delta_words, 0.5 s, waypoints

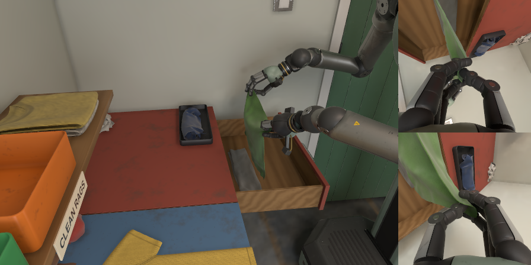R 205 531 1135, -80 59 0, -59 -80 -1, 0, tips 0 -1 141, 23 -1 143, 0 14 149, -23 0 143. L 222 550 869, -37 57 73, -91 -38 -17, 0, tips 0 -1 141, 23 4 142, 0 -14 149, -23 4 143. Base. Camera 1511, -1 54 84, 100 3 0

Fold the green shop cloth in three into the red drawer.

R right 5 down 40 away 15 cw 1 tipright 2t500510494i500500500m500482493r500500500 L right 10 down 35 away 10 tipaway 1 ccw 1t500491495i500500500m500518492r500499500 B500500500
